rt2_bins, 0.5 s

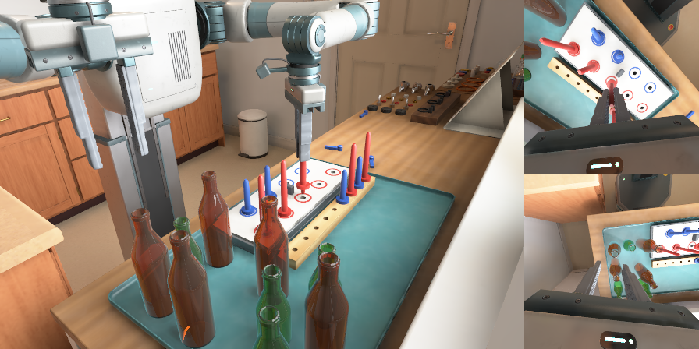R 485 -382 313, -1 0 -100, 26 97 0, 50. L 517 37 151, 0 0 -100, -77 64 0, 12. Base. Camera 909 -606 498, -55 69 -47, 80 60 -5

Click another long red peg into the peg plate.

0 128 128 128 128 128 128 155 128 127 107 128 128 128 255 128 128 128
